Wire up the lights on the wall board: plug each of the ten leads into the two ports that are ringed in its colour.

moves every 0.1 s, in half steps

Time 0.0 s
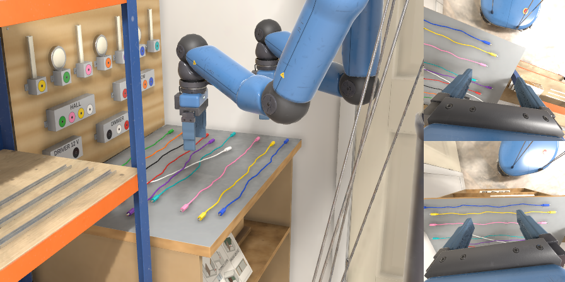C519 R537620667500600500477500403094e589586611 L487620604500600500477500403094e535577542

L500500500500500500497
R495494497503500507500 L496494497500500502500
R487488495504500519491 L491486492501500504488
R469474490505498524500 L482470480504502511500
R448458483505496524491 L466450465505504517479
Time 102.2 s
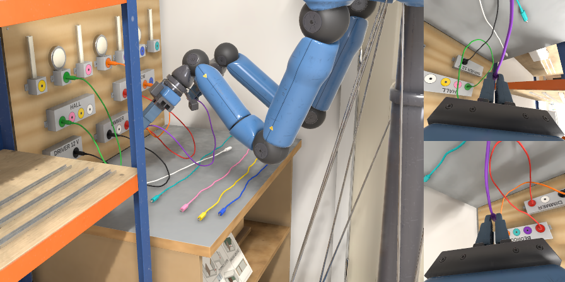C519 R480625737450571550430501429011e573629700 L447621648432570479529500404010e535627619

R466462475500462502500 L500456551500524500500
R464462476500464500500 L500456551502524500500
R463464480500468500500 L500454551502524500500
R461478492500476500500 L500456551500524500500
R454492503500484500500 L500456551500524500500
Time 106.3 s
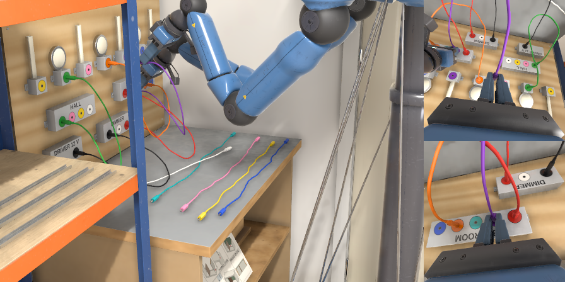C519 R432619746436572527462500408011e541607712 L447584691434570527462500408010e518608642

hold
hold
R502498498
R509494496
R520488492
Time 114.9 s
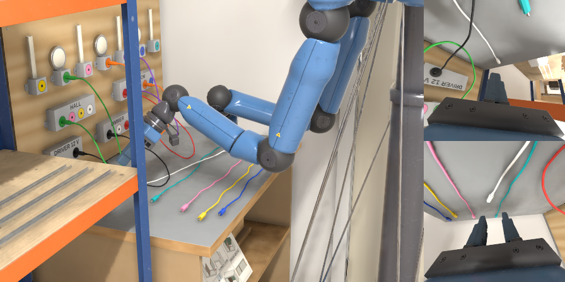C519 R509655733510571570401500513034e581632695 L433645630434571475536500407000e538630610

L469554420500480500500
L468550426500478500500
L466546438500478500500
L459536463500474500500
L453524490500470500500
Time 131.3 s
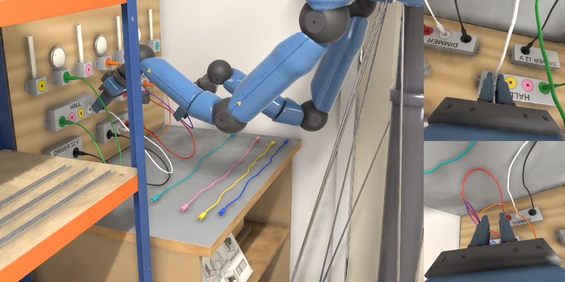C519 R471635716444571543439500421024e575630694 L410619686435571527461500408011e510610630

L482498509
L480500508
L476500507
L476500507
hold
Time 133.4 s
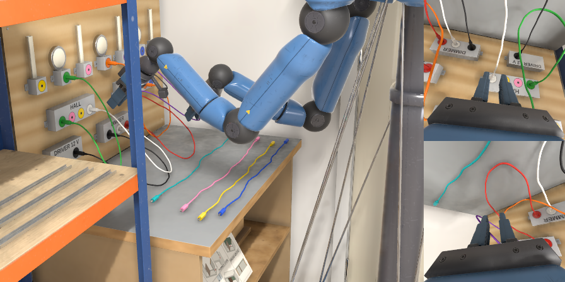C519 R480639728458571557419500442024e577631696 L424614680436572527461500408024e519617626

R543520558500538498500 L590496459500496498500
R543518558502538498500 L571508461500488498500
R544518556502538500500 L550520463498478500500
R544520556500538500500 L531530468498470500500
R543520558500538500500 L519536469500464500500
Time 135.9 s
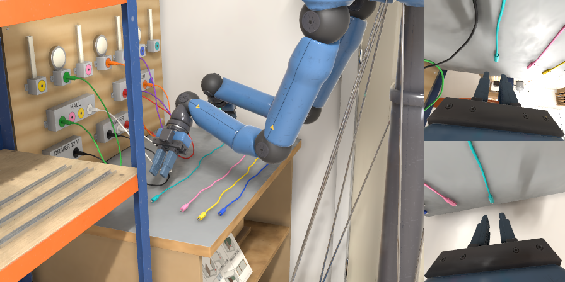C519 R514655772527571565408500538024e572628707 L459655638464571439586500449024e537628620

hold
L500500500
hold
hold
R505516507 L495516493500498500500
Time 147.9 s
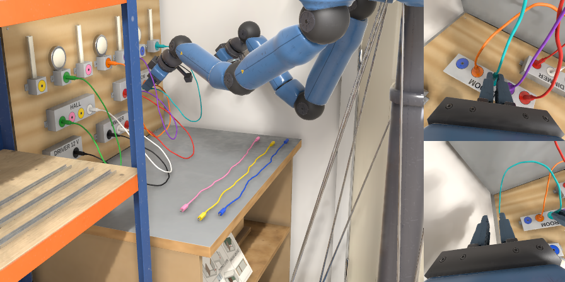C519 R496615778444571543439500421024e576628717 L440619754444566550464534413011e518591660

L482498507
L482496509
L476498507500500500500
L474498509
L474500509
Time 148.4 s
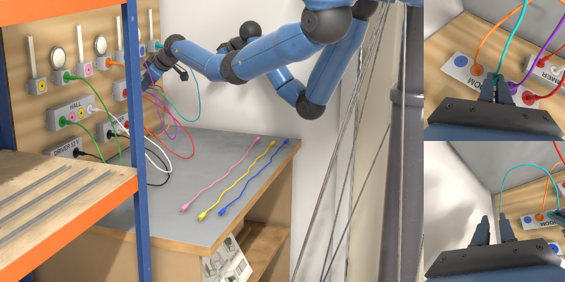C519 R498614777444570544439500421024e576628717 L438619756446568549464534413011e515584662

L474500507
R493504503
hold
L481498504
L483498505
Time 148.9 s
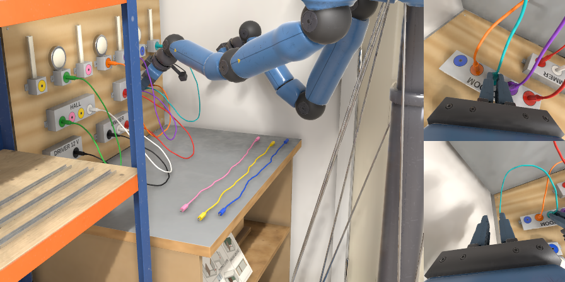C519 R497614777444571543439500421024e576628717 L437619756446568550464534413011e515583663

L489498502502498502500
L500500500502500500513
L500500498
L500500498500500500500
hold
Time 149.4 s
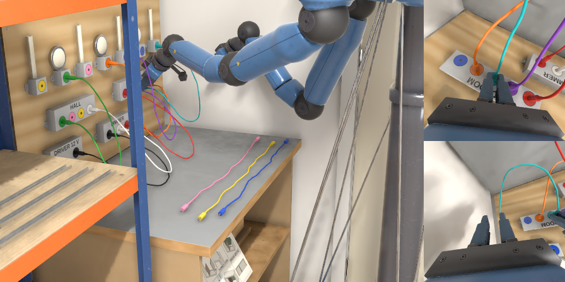C519 R496615778444571543439500421024e576628717 L437619756446568550464535414019e515585662

hold
hold
R502502498 L502498500
R511508494500506500500 L511492496
R524516491500514500500 L522486490
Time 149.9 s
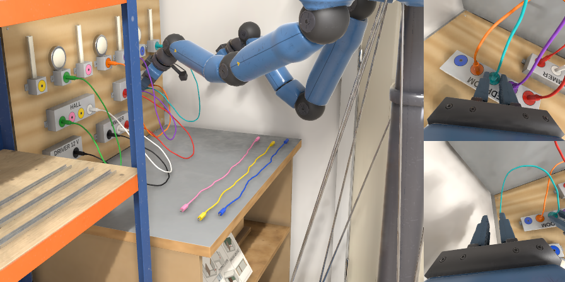C519 R497616777445571544437500422024e577628716 L438619756446568550464535413024e516586662

R542530482500524500500 L542482482
R558542477500532500500 L562478474
R564546474500536500500 L580482467
R564548474500538500500 L591486461
R564548474500538500500 L594492458
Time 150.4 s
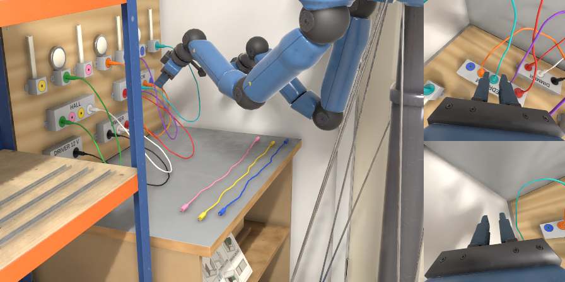C519 R512627771461571559417500444024e591633704 L456614748446568550464535414024e526603655

R565548472500538500500 L587496452500496500500
R565550472500536500500 L570504439498490500500
R564550474500536500500 L546512424494486501500
R560546475500534500500 L525520409491480502500
R552540476500530498500 L508526400491476502500
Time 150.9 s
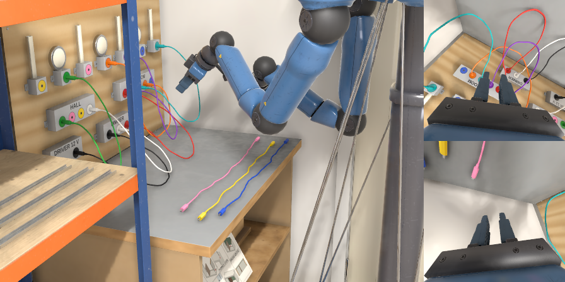C519 R530641764483571569403500476024e606635695 L472616729441569542472532409024e538617644

R538528483500522498500 L503530394491474502500
R520514492500512500500 L501530394491472502500
R509506496500506500500 L501528394491472502500
R502502498 L503528394489472502500
L503528394490474500500
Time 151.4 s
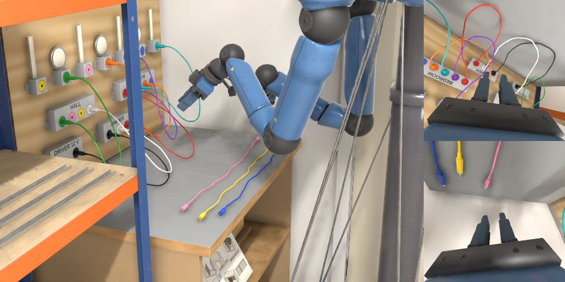C519 R536645761491570571401500487024e610635693 L473623700432570521495524403024e545627629

L503528394490474500500
L501530392490472500500
L501528394492472500500
L503528394490474500500
L503528394490474498500
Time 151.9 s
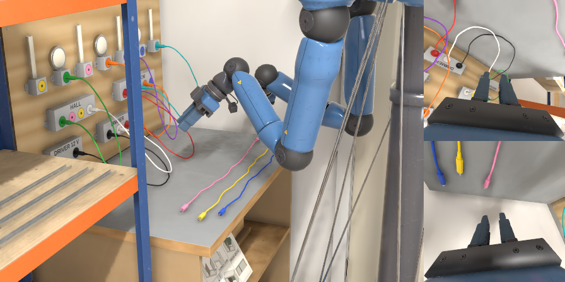C519 R536645762491570570401500487024e610635694 L474631671429571497519516403024e551632615

L505528395490474498500
L505528395490474498500
L503528394490474498500
L503528396491474496500
L505526397493474496500
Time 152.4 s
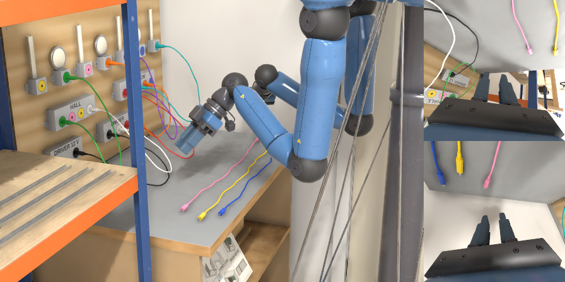C519 R536645761491570570401500487024e610635694 L475639641435571475543507410024e558634602

L504526399493474496500
L505524407493476496500
L504520421493480496500
L502514449494486499500
L501506476
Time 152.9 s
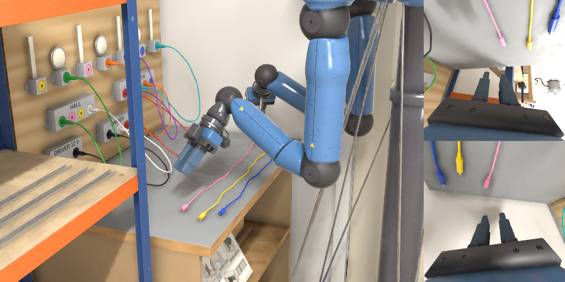C519 R536645761491570571401500487024e610635694 L476645619444571458560500420024e564635595

L502502492500498500500
hold
hold
L500498500
R500490500e500490500 L500488500e500490500
R500474500e500472500 L500474500e500472500
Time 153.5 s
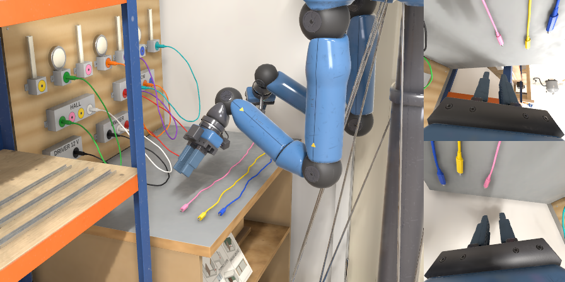C519 R536645761491570570401500487024e610634694 L476645617444571458561500420024e565634594

R500458500e498460500 L500460500e498460502
R500450500e496458501 L500452500e497458504
R500450500e496460501 L500450500e497460504
R500458500e500460500 L500456500e498460502
R500470500e504460499 L500470500e503460496
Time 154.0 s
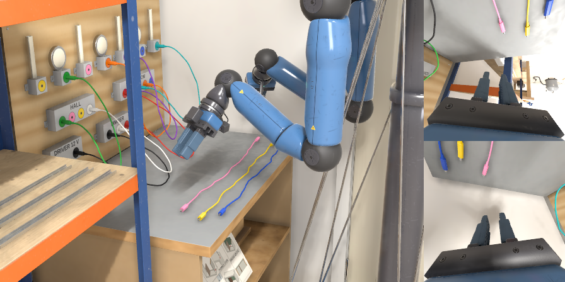C519 R536631762491570570401500487024e609623694 L476632618444571458561500420024e564623595

Re505474497 Le505474497
hold
hold
R500498500
L500498500
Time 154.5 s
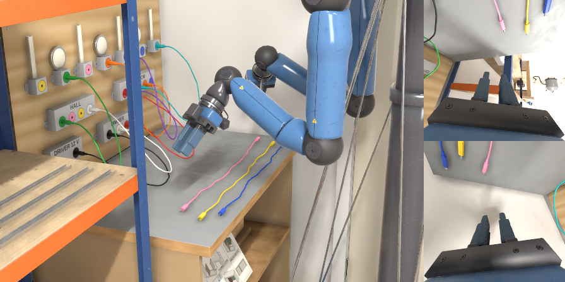C519 R536630762491570570401500487024e610619694 L476631618444571458561500420024e565620594

R500500500
R500508498500506500500 L502508500500494500500
R501516496500512500500 L503520505500488500500
R501530496500518500500 L504534509498482500500
R501542496498524500500 L508546510498476500500
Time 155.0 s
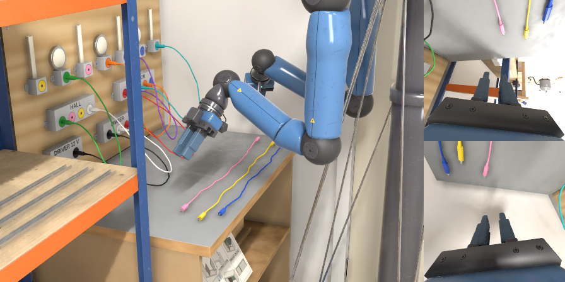C519 R536634761497570571400500496024e609620694 L477635618448571453567500426024e563620596

R499550494498528500500 L508554512500472500500
R500552492500530500500 L507556514500470500500
R500552492500532500500 L509556514500468500500
R500550492500532502500 L510552512500470500500
R500546492500528500500 L506542509500478500500
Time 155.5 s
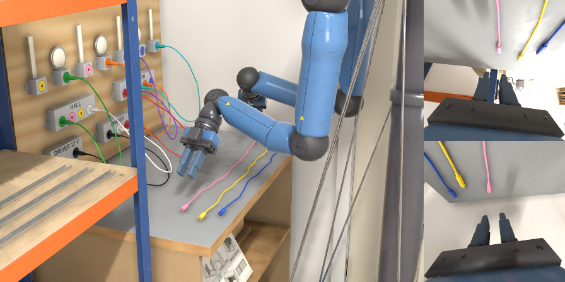C519 R536647759516571569402500522024e601620697 L479649622462570440584500446024e557619602

R499540494498522500500 L505530507500484500500
R501526494498516502500 L503516505502490500500
R501514496500508500500 L502506502
R500504498500502500500
R500500500
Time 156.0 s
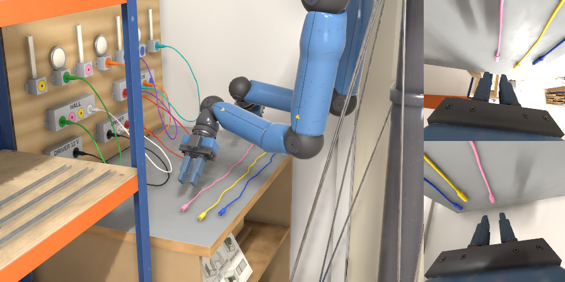C519 R536655758526571566407500537024e597619698 L480655623468570437589500455024e555619604

hold
hold
hold
hold
R503516507 L498516491
R507532514500502500500 L493534484
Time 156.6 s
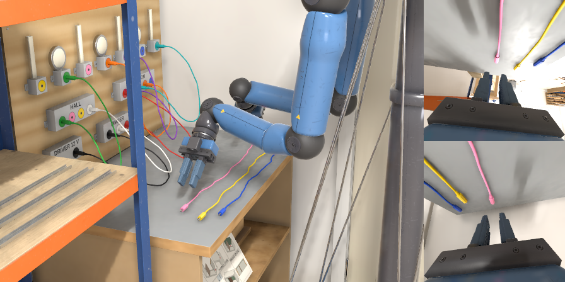C519 R536657759526571565407500537024e597619698 L479657622468571437589500455024e555619604

R508544520 L490544480
R508550520 L490548480
R506544511 L495546487
R501534504 L499536494
R500522500 L500522498
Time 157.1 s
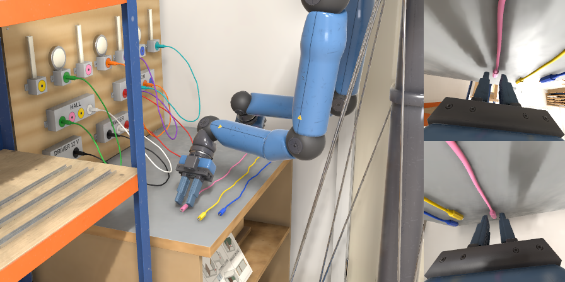C519 R538668762527571565408500538024e597619698 L477668618468570437589500455024e556619603

R500512500 L500512500500500498500
L500506500
hold
R500500500
R500500500500500500476 L500500500500500500476
hold
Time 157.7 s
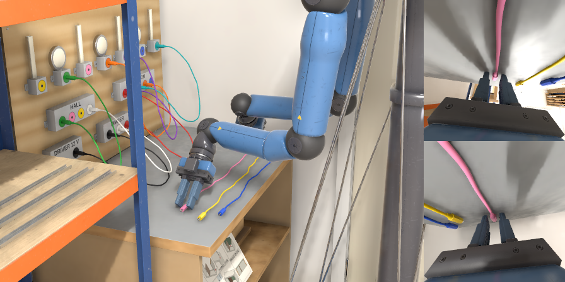C519 R538670762527571565407500538024e597619698 L477670618469571437589500455022e555619603

hold
hold
hold
hold
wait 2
R500488498 L502490500
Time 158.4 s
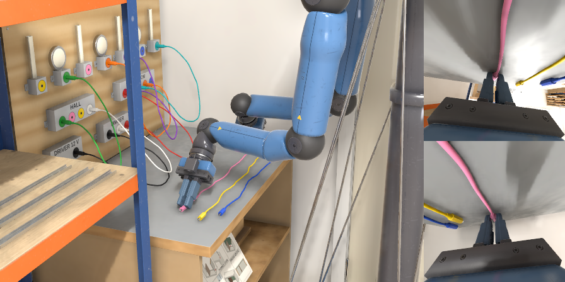C519 R538670762527571565407500538011e597619698 L477670618469571437589500455011e555619603

R499474496 L502476502
R491460492500498500500 L499462504500502502500
R482448486500492500500 L494454507498508502500
R465440472500482500500 L485452513498516502500
R447438459500474498500 L478454518496524501500
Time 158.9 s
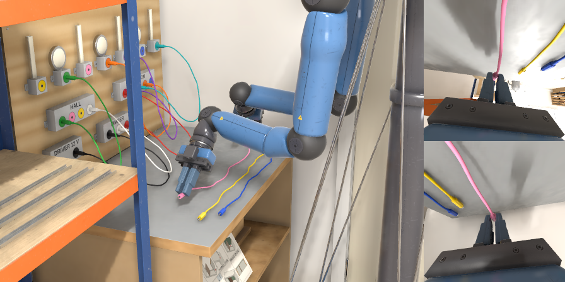C519 R533658759522571567405500531011e597619698 L476660620464570438586500449011e556619602

R434438452502468500500 L473456521495532503500
R429438449500464500500 L471460523495534505500
R429438447500464500500 L469460522495534505500
R429438447500464500500 L469458522495536503500
R429438449500464500500 L471458523495536505500
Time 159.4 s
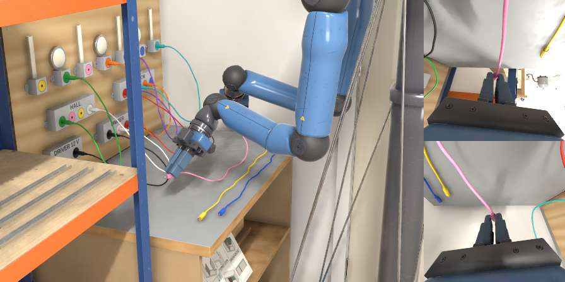C519 R514641744499571571400500498011e592619697 L468648626444566450566499425011e558619601

R429438449500464500500 L471460523497536505500
R429438447500464500500 L469460524497536505500
R430438445500464500500 L469460524497534505500
R429440447500464502500 L471462523499534506500
R429440447500464502500 L471460523499536506500
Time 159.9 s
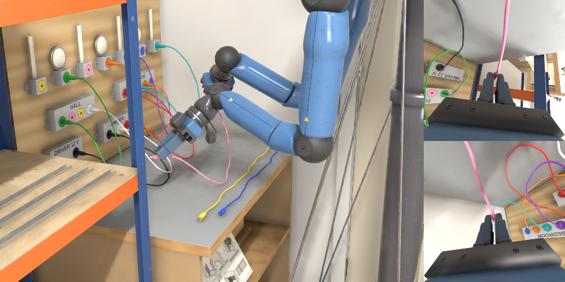C519 R494624729475571566407500464011e581617694 L459637633427562471537500407011e560620598

R430438445500464500500 L473460523499536506500
R430436445500464500500 L473460523499534506500
R429438447498464500500 L471460523499534506500
R429440447500464500500 L471460523501536506500
R430438445500464500500 L471458523501536506500
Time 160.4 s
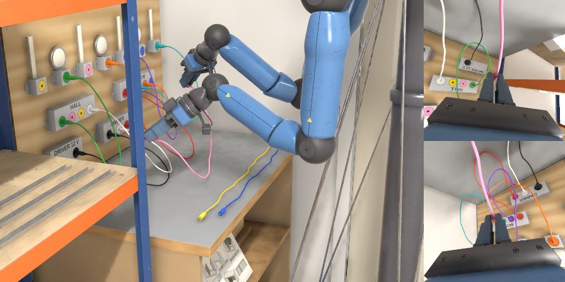C519 R474606714454571553425500434011e566611691 L451626640418557497503500400011e561620597

R430438445500464500500 L473460523501536506500
R430438445500464502500 L473460523501534506500
R432438445500464502500 L473460523501534506500
R435440448498466500500 L475462522501532506500
R442448454498470500500 L478468516503528507500
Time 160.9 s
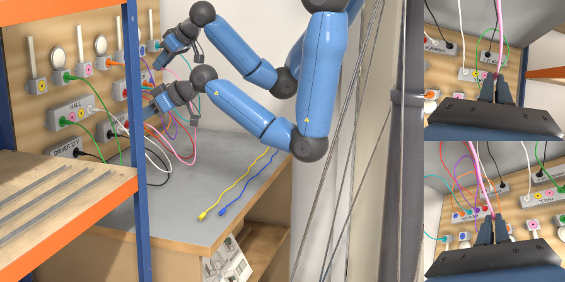C519 R455589699439571535451500413011e549601687 L444615646418552525471500404011e556619599

R460464467500478502500 L485480511501518504500
R479480482500488502500 L493488507500510502500
R493490493
R500496500500498500500 L502498500
hold
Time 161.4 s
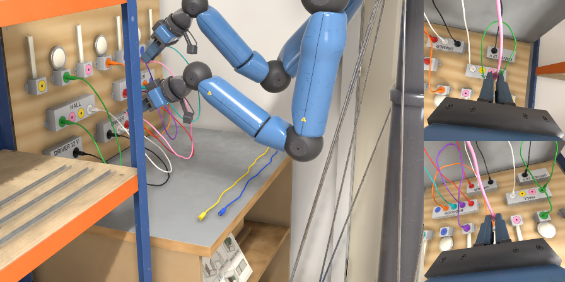C519 R448584694435571527461500408011e545597687 L442612648420550533462499408011e554619600

hold
R500500500
hold
hold
hold
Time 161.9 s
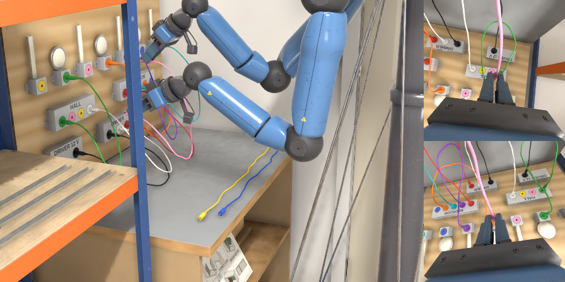C519 R448584694435571527461500408011e545597687 L442612648420550533462499408011e554619600

hold
L484502507499500496500
L464506515498500491500
L449510520498500489500
L440512525496500489500
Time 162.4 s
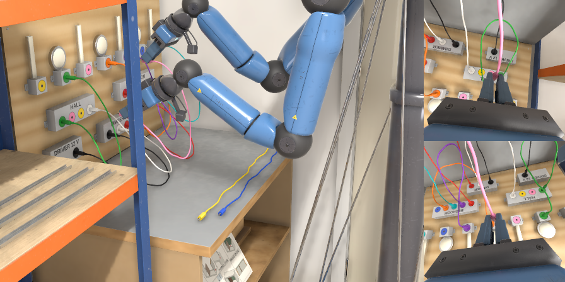C519 R449584694435571527461500408011e545597687 L435614651423555532462500408011e546618604

L438512526494500489500
L440512527495500487500
L440510527495500487500
L438510526495500487500
L438510526496500489500
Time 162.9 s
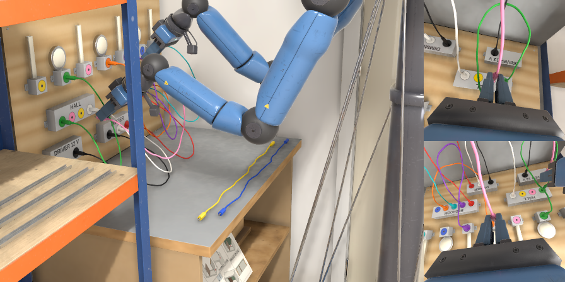C519 R449584694435571527461500408011e545597687 L417617658430566529462500408011e525610612

L442510523496500489500
L460508516496500491500
L478504510
L493500505500500498500
hold
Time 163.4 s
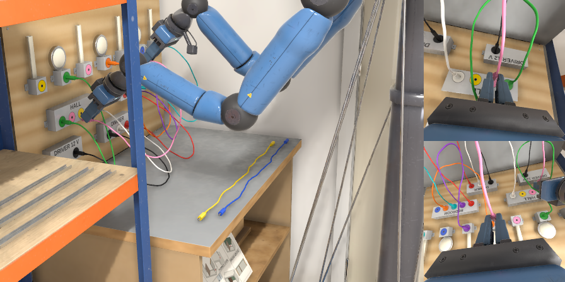C519 R448584694435571527461500408011e545597687 L407619662435571527462501408011e515603616

hold
hold
hold
L500500500
hold
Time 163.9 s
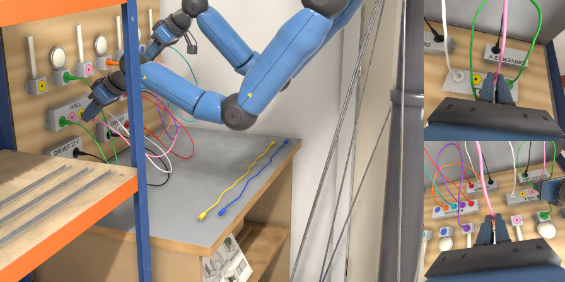C519 R448584694435571527461500408011e545597687 L407619662435571528462501408011e515603616

hold
hold
hold
hold
hold
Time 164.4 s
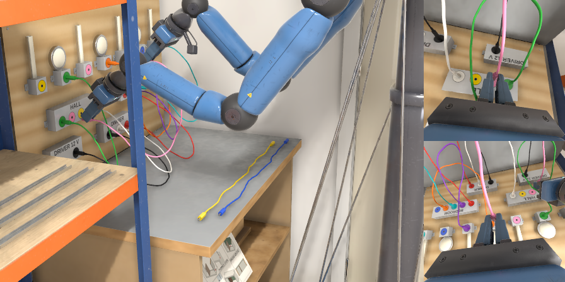C519 R448584694435571527461500408011e545597687 L407619662435571528462501408011e515603616

hold
L491498502
L480498506
L476498509498502502500
L478498510
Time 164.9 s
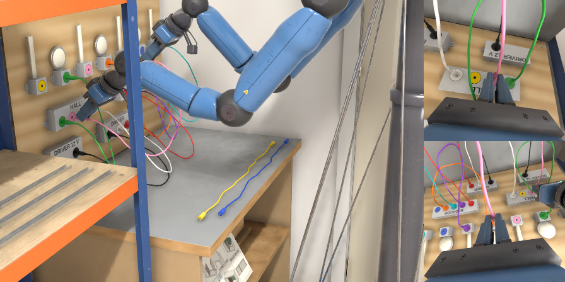C519 R448584694435571527461500408011e545597687 L403619664435571527461500408011e512601617

L482498509
L482496507
L480498508
L478498510
L476496509
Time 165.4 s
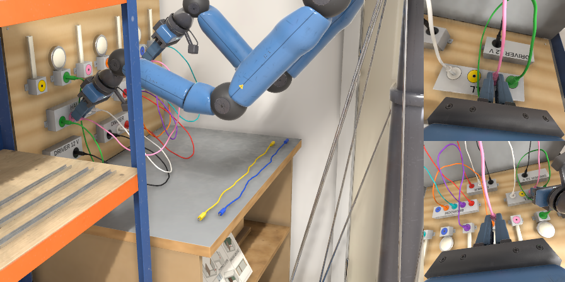C519 R449583694435571527461500408011e545597687 L400619665436572527461500408011e508597619

L476498509
L476498507
hold
hold
hold
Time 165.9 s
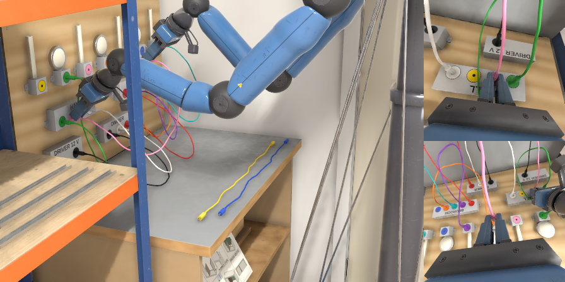C519 R449583694435571527461500408011e545597687 L399619666436572527461499408011e507597620

hold
hold
hold
hold
L491498502502500502500
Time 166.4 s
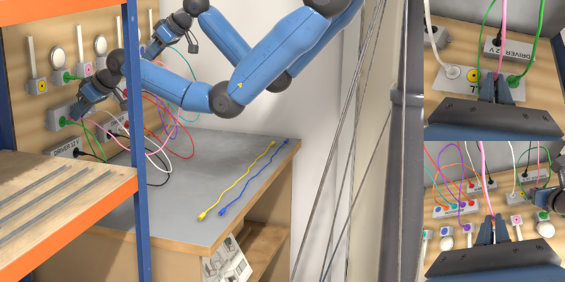C519 R449583694435571527461500408011e545597687 L399619666436572527461500408011e507596620

L500498500500500502513
L502498500
hold
hold
R500498498 L502498498
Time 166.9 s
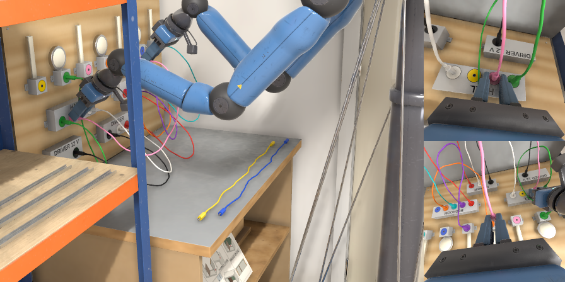C519 R448584694435571527461500408011e545597687 L399619666435571527461499408024e508597620

R486500489 L509494496
R468500477 L518488491
R448500463 L536484483
R432498452 L556480475
R428500455 L574484468
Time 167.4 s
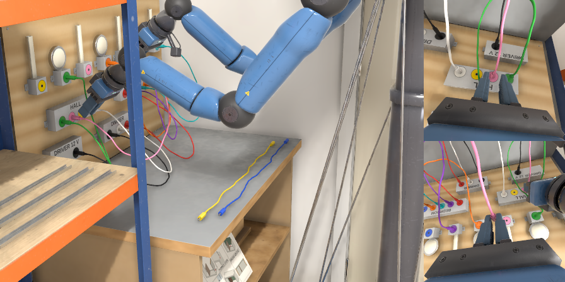C519 R435584685435571528461500408011e539590683 L409615661435571527461499408024e514602617

R431504468 L587488465
R441510490 L591490461
R449514508 L588492459
R456516516 L572500449500494498500
R460514516 L552506435500486498500
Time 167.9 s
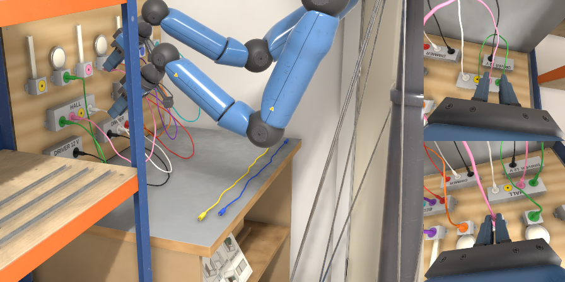C519 R420588685435571527461500408011e530580682 L431613649435571525464500407024e531613609

R471508512 L527512418500480500500
R484506507 L507516405500474502500
R493502503 L500516410502474502500
L497512424502478500500
L497508453500486500500
